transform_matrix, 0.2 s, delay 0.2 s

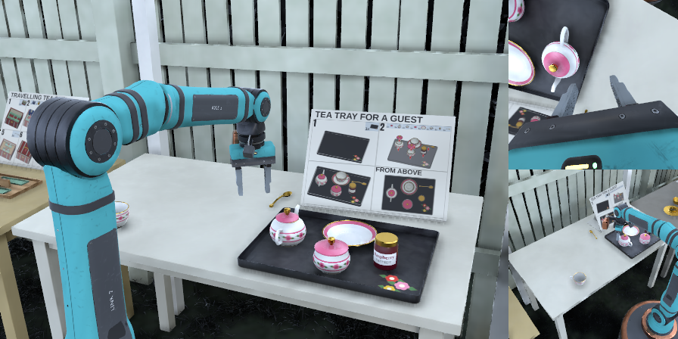R 581 199 150, 0 0 -100, -87 49 0, 60. Camera -222 -854 720, 57 74 -36, 78 -62 -4
matrix: -0.494 -0.870 0.001 0.581 -0.870 0.494 -0.004 0.199 0.003 -0.003 -1.000 0.150; gripper: 0.060

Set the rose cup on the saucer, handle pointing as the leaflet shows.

matrix: -0.485 -0.874 -0.004 0.507 -0.874 0.485 0.000 0.299 0.002 0.004 -1.000 0.151; gripper: 0.074
